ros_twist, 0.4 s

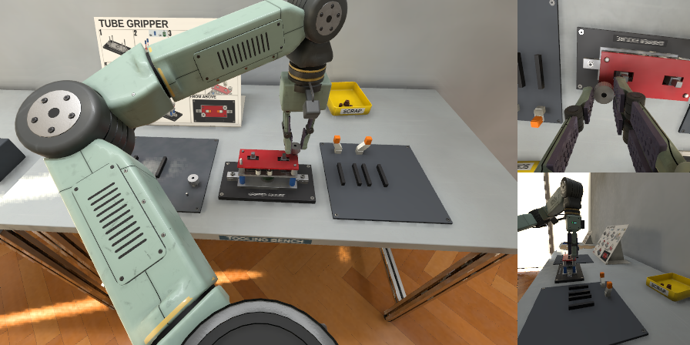R 653 -78 973, 0 0 -100, -5 100 0, 24. Base. Camera 235 1 1320, 68 1 -73, 1 -100 0

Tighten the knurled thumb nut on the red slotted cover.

twist: {linear: {x: 0.000, y: 0.000, z: 0.000}, angular: {x: 0.00, y: 0.00, z: 0.00}}
gripper: {position: 0.036}
cmd_vel: {linear: {x: 0.000, y: 0.000}, angular: {z: 0.000}}
